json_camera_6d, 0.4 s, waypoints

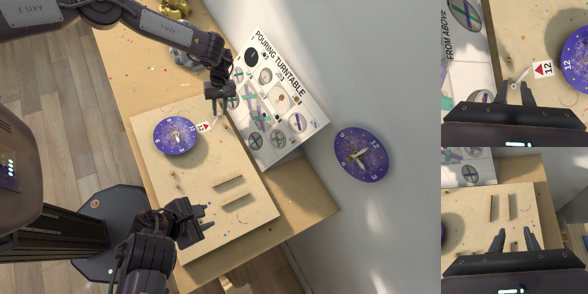R -41 194 618, 50 11 86, 43 82 -36, 39. L -4 -138 858, -1 71 71, -98 13 -14, 26. Base. Camera 767, 7 -43 -90
{"right": {"position": [-0.041, 0.194, 0.618], "rotation": [0.749, -0.554, -0.362, 0.434, 0.824, -0.363], "gripper": 0.039}, "left": {"position": [-0.004, -0.138, 0.858], "rotation": [0.189, 0.696, -0.693, -0.982, 0.128, -0.138], "gripper": 0.026}, "base": [0.000, 0.000, 0.000]}

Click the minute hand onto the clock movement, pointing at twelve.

{"right": {"position": [-0.040, 0.194, 0.618], "rotation": [0.749, -0.554, -0.363, 0.435, 0.825, -0.362], "gripper": 0.039}, "left": {"position": [-0.003, -0.132, 0.870], "rotation": [0.185, 0.696, -0.694, -0.983, 0.126, -0.136], "gripper": 0.026}, "base": [0.000, 0.000, 0.000]}
